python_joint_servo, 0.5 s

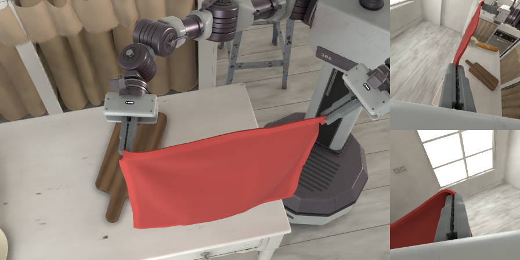R joints 112 19 -79 14 -38 28 -106, 864 -232 1319, 86 49 -10, 50 -87 0, 2. L joints 155 37 -113 109 -42 6 -33, 565 67 1319, 76 -48 -44, -53 -85 0, 2. Torso joints 638. Camera 1166 153 2175, -43 -30 -85, -55 83 -1
right.servo_j([1.958, 0.334, -1.380, 0.251, -0.667, 0.484, -1.855])
right.gripper.move(0.002)
left.servo_j([2.705, 0.637, -1.981, 1.907, -0.734, 0.104, -0.577])
left.gripper.move(0.002)
torso.move(0.638)

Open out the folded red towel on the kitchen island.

right.servo_j([1.958, 0.334, -1.376, 0.251, -0.668, 0.480, -1.857])
right.gripper.move(0.000)
left.servo_j([2.705, 0.638, -1.981, 1.907, -0.734, 0.104, -0.579])
left.gripper.move(0.000)
